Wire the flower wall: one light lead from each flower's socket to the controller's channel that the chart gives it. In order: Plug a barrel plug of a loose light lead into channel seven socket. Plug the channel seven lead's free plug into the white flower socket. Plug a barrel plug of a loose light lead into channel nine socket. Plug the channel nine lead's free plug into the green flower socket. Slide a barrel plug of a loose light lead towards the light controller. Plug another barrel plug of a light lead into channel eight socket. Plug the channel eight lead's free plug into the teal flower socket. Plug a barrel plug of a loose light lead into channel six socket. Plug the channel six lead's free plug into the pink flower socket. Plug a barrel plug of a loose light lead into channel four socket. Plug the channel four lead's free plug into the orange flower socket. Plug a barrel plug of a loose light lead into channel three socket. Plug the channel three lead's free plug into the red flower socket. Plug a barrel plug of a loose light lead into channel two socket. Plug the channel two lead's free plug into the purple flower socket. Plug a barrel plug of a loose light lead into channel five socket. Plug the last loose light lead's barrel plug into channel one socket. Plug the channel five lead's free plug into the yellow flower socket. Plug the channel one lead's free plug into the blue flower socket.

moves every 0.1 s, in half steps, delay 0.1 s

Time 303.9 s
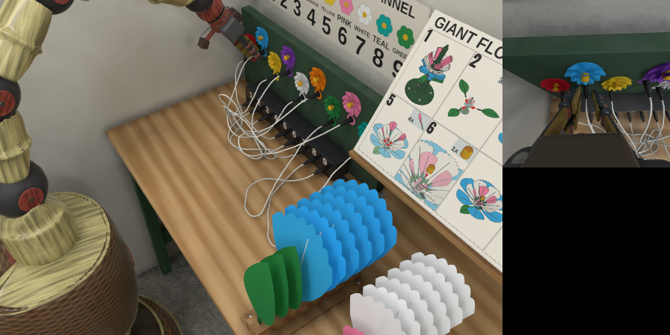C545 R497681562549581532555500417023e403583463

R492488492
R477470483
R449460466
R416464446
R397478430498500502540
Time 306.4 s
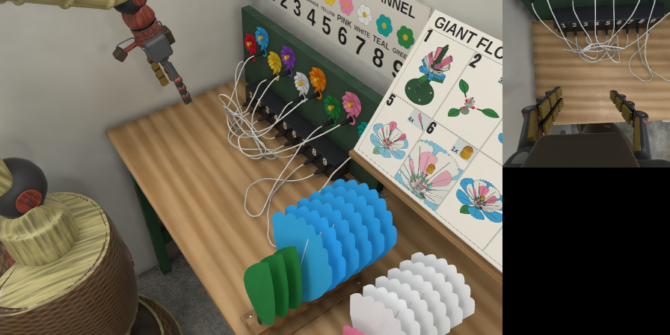C545 R448668501522597514554500416100e367566418

hold
hold
hold
hold
hold
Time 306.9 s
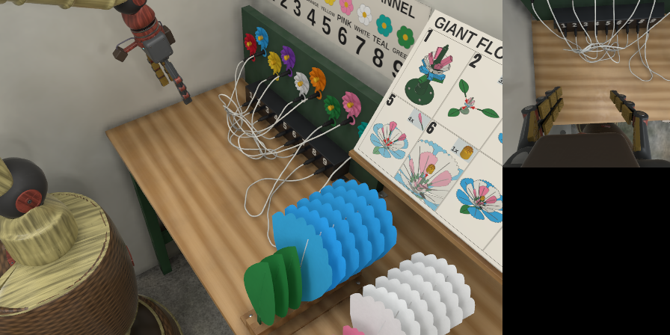C545 R448668501522597514554500416100e367566418

done
